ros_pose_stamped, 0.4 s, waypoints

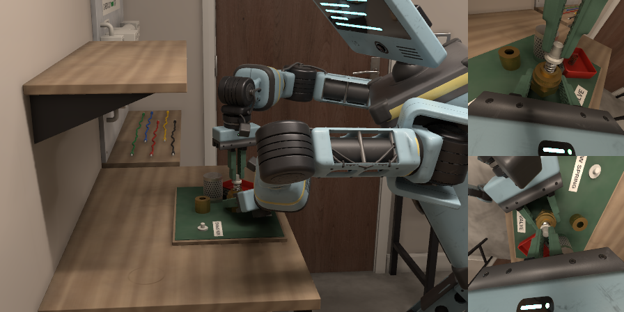R 521 32 956, 0 0 -100, 80 60 0, 11. L 521 32 884, 68 -63 -38, -68 -73 0, 49. Base. Camera 248 1393 1423, 19 -94 -29, -98 -20 0
right_pose: {position: {x: 0.5207, y: 0.0318, z: 0.9565}, orientation: {x: -0.445, y: -0.895, z: 0.000, w: 0.002}}
right_gripper: {position: 0.0115}
left_pose: {position: {x: 0.5207, y: 0.0318, z: 0.8841}, orientation: {x: 0.771, y: -0.305, z: 0.520, w: 0.203}}
left_gripper: {position: 0.0492}
base: {forward: 0.0000, left: 0.0000, turn_left: 0.000}

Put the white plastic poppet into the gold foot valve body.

right_pose: {position: {x: 0.5208, y: 0.0319, z: 0.9510}, orientation: {x: -0.445, y: -0.895, z: -0.001, w: 0.001}}
right_gripper: {position: 0.0093}
left_pose: {position: {x: 0.5207, y: 0.0318, z: 0.8842}, orientation: {x: 0.771, y: -0.305, z: 0.520, w: 0.203}}
left_gripper: {position: 0.0395}
base: {forward: 0.0000, left: -0.0002, turn_left: 0.000}
